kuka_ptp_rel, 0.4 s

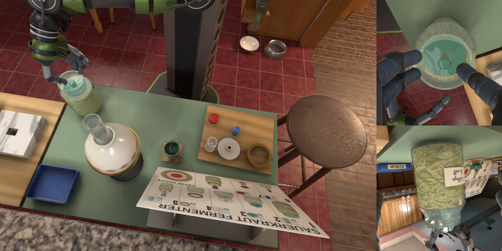R joints 58 -7 58 87 -69 131, 375 -280 843, 48 81 -34, -86 51 0, 126, tips 0 -75 146, 12 74 147, -12 74 147. L joints -52 15 81 -27 -69 -133, 435 -162 957, -4 2 -100, 99 -15 -4, 39, tips 0 28 145, 12 -27 147, -12 -28 147. Torso joints 799. Base. Camera 661 332 1534, -39 -14 -91, -46 89 6

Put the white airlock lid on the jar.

R: PTP_REL {A1 -0.01, A2 0.10, A3 -0.16, A4 0.02, A5 0.02, A6 -0.03}
L: PTP_REL {A1 2.02, A2 -12.96, A3 15.83, A4 -0.81, A5 -2.59, A6 0.07}
L: GRIP(43.4)
